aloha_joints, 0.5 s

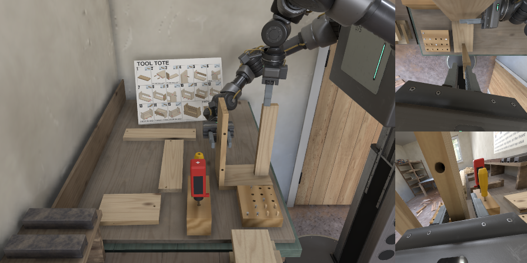R joints 54 31 -92 77 2 44 -125, 530 -22 173, 0 100 0, 100 0 0, 46. L joints 119 -1 -104 113 -65 21 10, 395 -10 338, 0 0 -100, -27 -96 0, 20. Torso joints 837. Base. Camera 663 853 741, -5 -86 -51, -100 6 1
[2.073, -0.023, -1.809, 1.970, -1.137, 0.370, 0.167, 0.18, 0.935, 0.547, -1.603, 1.346, 0.040, 0.770, -2.190, 0.42, 0.837, 0.000, 0.000, 0.000]

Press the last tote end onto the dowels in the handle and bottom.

[2.097, -0.019, -1.793, 1.960, -1.149, 0.403, 0.159, 0.18, 0.935, 0.647, -1.602, 1.344, 0.040, 0.873, -2.189, 0.42, 0.837, 0.000, 0.000, 0.000]
